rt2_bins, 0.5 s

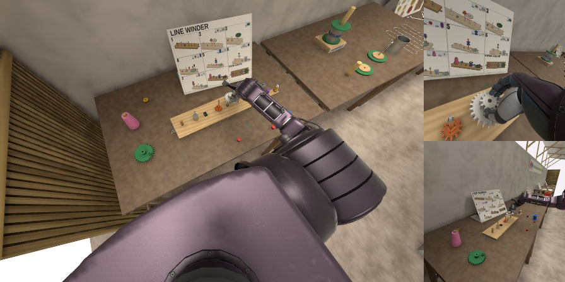R 485 -372 102, 30 20 -93, 55 -83 0, 27, tips 13 19 104, 20 59 105, 5 60 105, -9 36 47, -18 35 42. Base. Head -30 66. Camera 102 -33 669, 35 -20 -91, -50 -87 0

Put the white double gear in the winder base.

0 132 135 117 128 129 130 216 128 128 128 128 128 128 128 128 128 128 128 128 128 128 128 128 128 128 128 128
